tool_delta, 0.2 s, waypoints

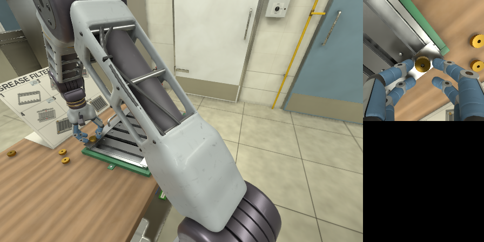R -382 479 512, 0 100 -1, -88 0 -48, 30, tips 18 -23 146, 18 23 147, -18 23 146, -18 -22 146. Base. Camera 535, 0 62 79, 100 0 0

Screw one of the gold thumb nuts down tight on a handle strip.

R503509500500500437501t500499501i500501500m500500500r500500500 B500500500
